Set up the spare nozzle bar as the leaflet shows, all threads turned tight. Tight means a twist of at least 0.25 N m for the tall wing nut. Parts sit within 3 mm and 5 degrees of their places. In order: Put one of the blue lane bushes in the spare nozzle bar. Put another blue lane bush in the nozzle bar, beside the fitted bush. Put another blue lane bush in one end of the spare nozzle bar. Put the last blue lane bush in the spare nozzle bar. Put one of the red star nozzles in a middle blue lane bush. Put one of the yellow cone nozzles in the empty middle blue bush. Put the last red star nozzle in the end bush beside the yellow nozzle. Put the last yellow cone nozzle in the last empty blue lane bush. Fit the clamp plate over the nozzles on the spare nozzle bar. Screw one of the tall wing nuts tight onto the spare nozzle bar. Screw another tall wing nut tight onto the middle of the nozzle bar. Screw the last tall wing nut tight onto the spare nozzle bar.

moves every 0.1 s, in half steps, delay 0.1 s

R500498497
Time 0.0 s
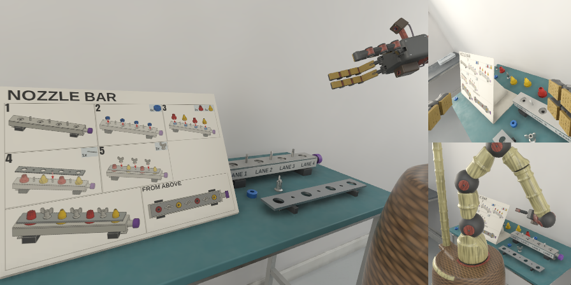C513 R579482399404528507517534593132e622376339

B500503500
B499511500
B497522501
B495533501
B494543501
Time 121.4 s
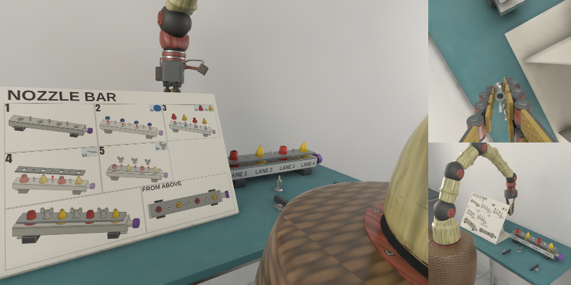C513 R478525413499600501505501400013e520391339

R615476520
R616480515
R618484509
R618490502500498497500
R616496498
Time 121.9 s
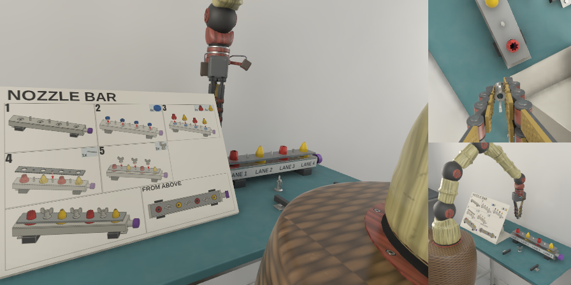C513 R508521416499600501505501400013e535386337

R615506494
R597516493
R569528493
R537526496
R514514498
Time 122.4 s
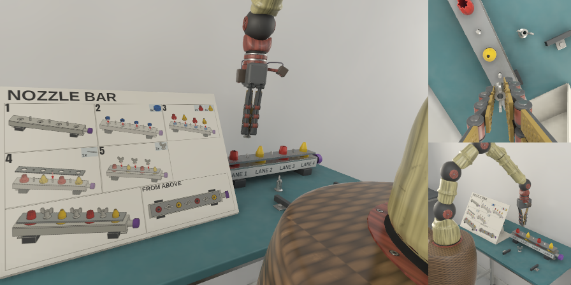C513 R529525415499600500506500400013e543385337

hold
Re496498518
hold
hold
hold
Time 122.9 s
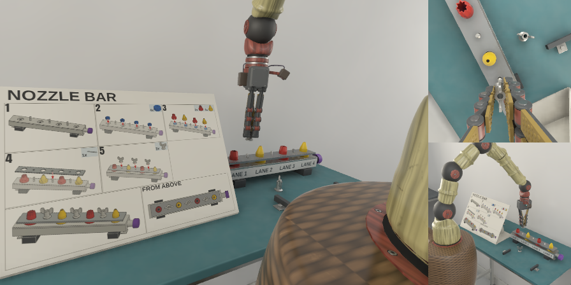C513 R530526415500600500506500400013e543385339

hold
hold
R500498497
hold
R500498497
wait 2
R500512500
R500528500
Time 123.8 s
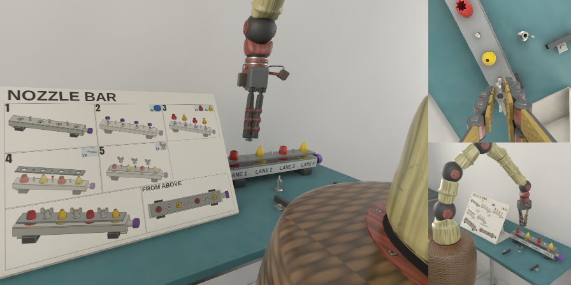C513 R529527415500600500506500400013e543386340

R501538498
R501532498
R501524498
R500516497
R500512497
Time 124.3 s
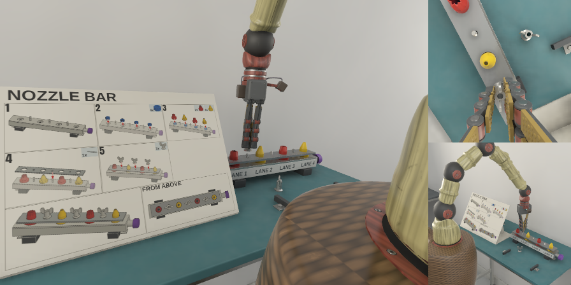C513 R529535415500600500506500400013e542390344

R501510498
R501510498
R501508498
R501508498
R501506498
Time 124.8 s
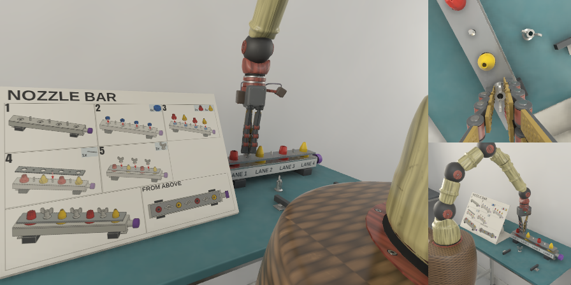C513 R529539415500600500506500400013e542391346

hold
hold
R501504498500516500500
R502504497500536500500
R502504497500566500500
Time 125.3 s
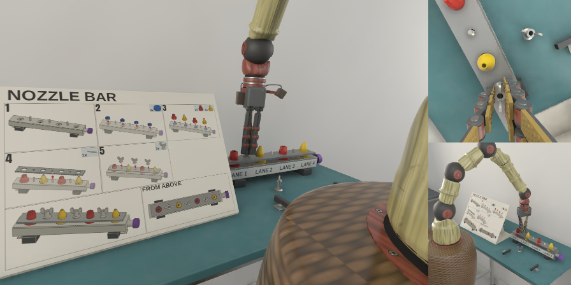C513 R529539415500600500502500400013e542392346

R501504496500592500500
R501502496500606500500
R501502496500608503500
R501502496500610503500
R501502496500610500500
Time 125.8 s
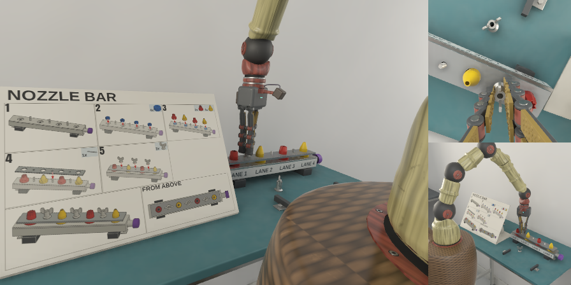C513 R529539415500600500424500434013e542392346

R501502496500610500500
R499502494500610500500
R499502494500610500500
R499502494500610503500
R499502494500610503500
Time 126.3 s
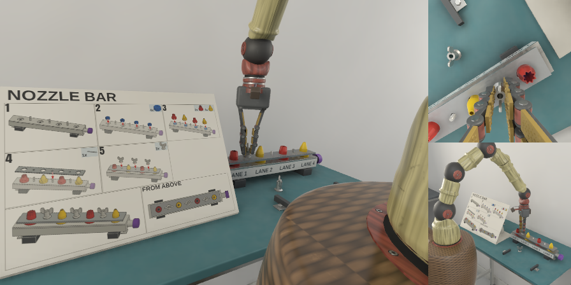C513 R529539415501600500401501517013e541392346

R498502496500610500500
R498500496500610500500
R498500496500608503500
R498500496500608503500
R498500496499610502500
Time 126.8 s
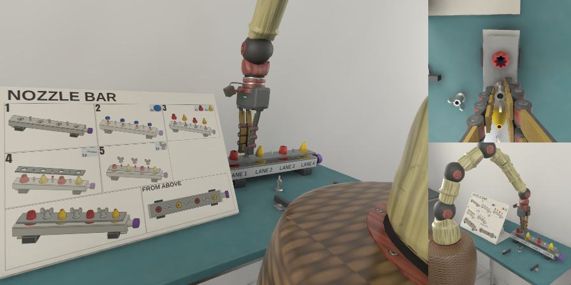C513 R529539415500600500458500591013e542392346

R497500498500610500500
R497500498500610500500
R498500499502610501500
R498500499502610501500
R498500499502610501500
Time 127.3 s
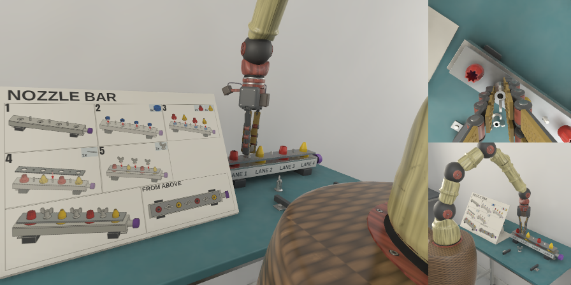C513 R529539415500600500552500585013e541392346

R498500499500602503500
R498500499500566503500
R498500499500528500500
R498500499500506500500
hold
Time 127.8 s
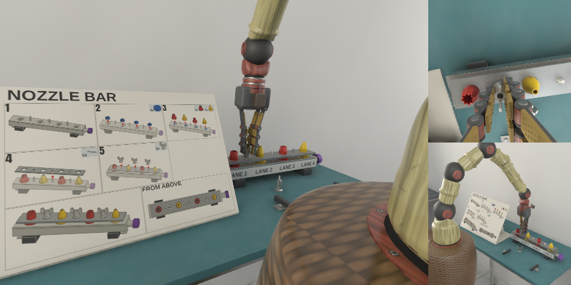C513 R529539415500600500594500533013e541392346

hold
R500500497500500500512
hold
hold
hold
R500498497
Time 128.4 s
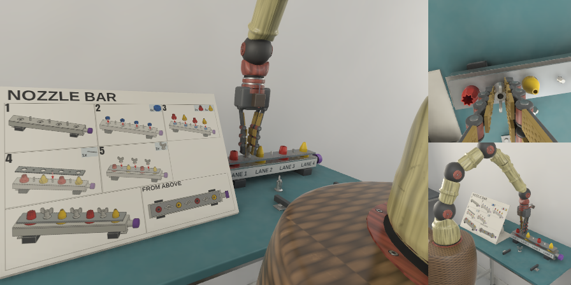C513 R529540415500600500594500533018e541392346

hold
R502490497502498501500
R502460497502486501500
R504434498500468500500
R504444498500436500500
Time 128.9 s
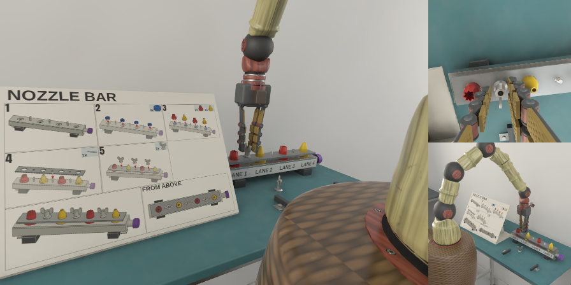C513 R529535415500600500592500539025e542391344

R502476497498408499500
R500496500498394499500
R499498502500392500500
R501498498500392500500
R502496497500392500500
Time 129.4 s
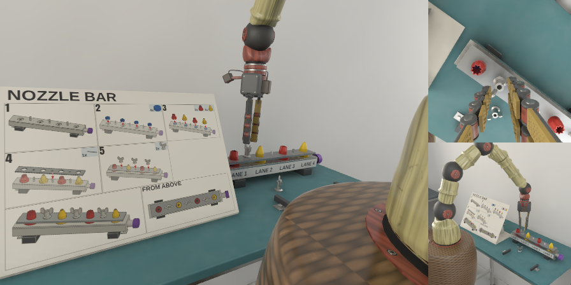C513 R529531415500600500531500595025e542388341

R502496497500392500500
R501496498500392500500
R501498498500392500500
R500498497500392500500
R500498497500394500500
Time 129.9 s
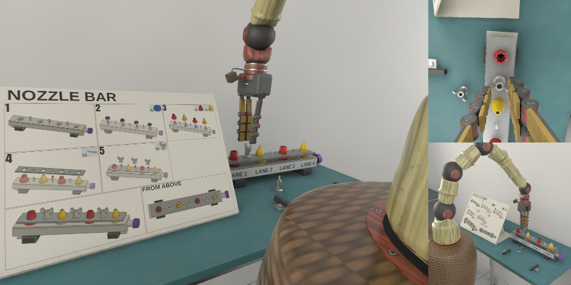C513 R529530415500600500439500579025e543388341

R501496498500394500500
R501496498500392500500
R501496498501392498500
R501498498501392498500
R502498497500392500500
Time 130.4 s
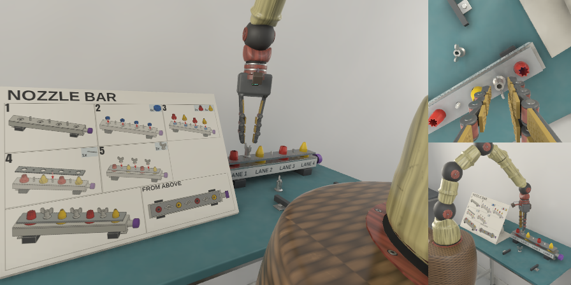C513 R529530415500600500400500495025e543388341

R502498497500392500500
R501496498500392500500
R500496497500392500500
R501498498500392500500
R501498498501392498500
